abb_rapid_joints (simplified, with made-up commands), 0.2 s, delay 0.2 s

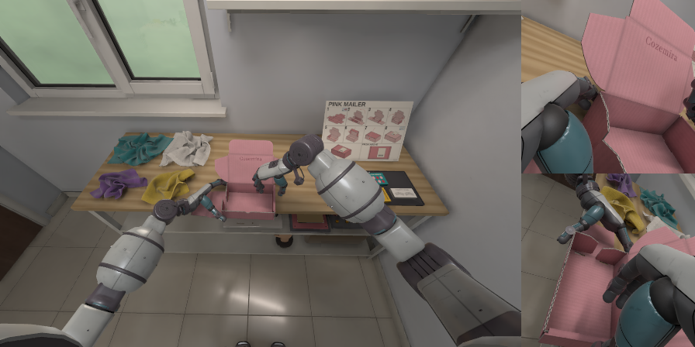R joints 43 29 -40 106 57 -80 -25, 588 -30 879, -3 -7 -100, 30 95 -8, 58, tips 21 20 153, 30 96 155, 6 100 155. L joints 11 30 -12 95 88 -42 4, 592 152 793, -2 -88 -47, -100 3 0, 119, tips 21 30 142, 30 -147 142, 6 -147 143. Torso joints 540. Base. Head 1 50. Camera 142 2 1514, 64 1 -77, 2 -100 0
T_ROB_R: MoveAbsJ [43.1,28.6,-40.2,106.4,56.7,-79.6,-25.5], v10, fine, tool0;
T_ROB_R: g_MoveTo 57.9;
T_ROB_R: Set_thumb [21.3,19.8,153.0];
T_ROB_R: Set_index [30.0,96.2,154.8];
T_ROB_R: Set_middle [5.7,99.9,155.5];
T_ROB_L: MoveAbsJ [11.5,29.6,-11.9,95.4,87.7,-41.6,4.5], v10, fine, tool0;
T_ROB_L: g_MoveTo 119.0;
T_ROB_L: Set_thumb [20.8,30.4,141.5];
T_ROB_L: Set_index [30.2,-147.1,142.5];
T_ROB_L: Set_middle [5.9,-147.2,143.1];
Set_torso [540.2];
Set_base [0.0,0.0,0.0];
Set_head [1.1,50.0];

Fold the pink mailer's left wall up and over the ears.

T_ROB_R: MoveAbsJ [38.7,23.7,-41.3,106.5,42.4,-74.4,-10.5], v200, fine, tool0;
T_ROB_R: g_MoveTo 56.9;
T_ROB_R: Set_thumb [21.4,19.2,153.8];
T_ROB_R: Set_index [30.0,96.0,154.8];
T_ROB_R: Set_middle [5.4,96.7,155.0];
T_ROB_L: MoveAbsJ [11.2,32.2,-10.4,96.2,88.4,-42.8,5.0], v150, fine, tool0;
T_ROB_L: Set_thumb [21.6,30.8,141.1];
T_ROB_L: Set_index [30.1,-147.2,142.4];
T_ROB_L: Set_middle [6.0,-147.2,143.0];
